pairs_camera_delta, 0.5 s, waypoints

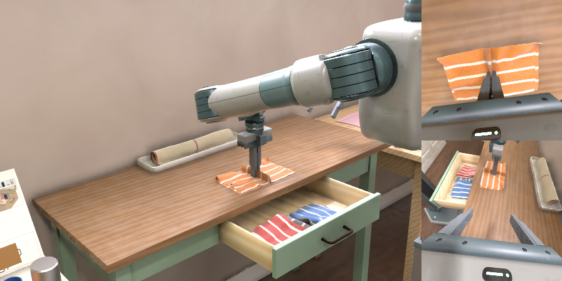R 443 -115 1999, -48 86 -13, -63 -24 74, 110. L 163 120 1827, 4 94 34, 79 -24 56, 3. Base. Camera 1622, -4 -94 -34

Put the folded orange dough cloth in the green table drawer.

R: position x=+0 y=+0 z=+0 rotation rx=+0.2 ry=+0.0 rz=-0.1 | L: position x=-1 y=-10 z=-5 rotation rx=+0.2 ry=-0.1 rz=-0.1 grip=-1 | base forward=+0 left=+0 turn_left=+0.0
